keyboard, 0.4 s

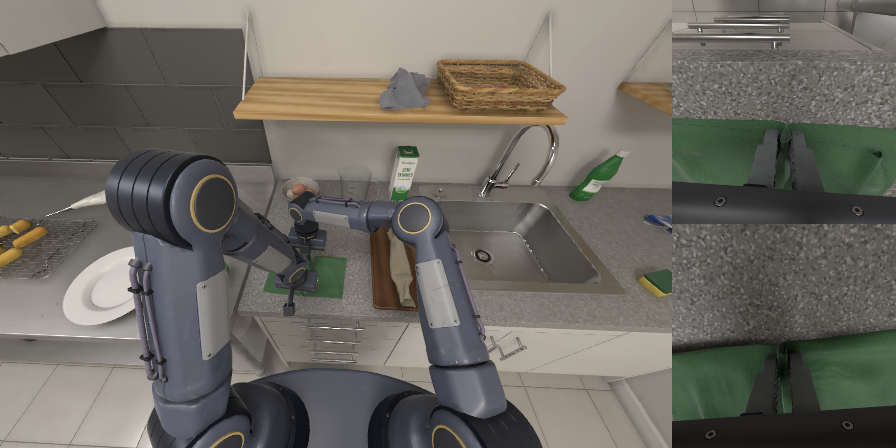R -87 680 460, -1 100 -6, 99 0 -13, 10. L -102 679 348, 3 98 21, -99 0 13, 11. Base. Head 3 48. Camera 694, 0 74 67, 100 0 0

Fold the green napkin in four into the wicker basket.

R> x2 L> x3
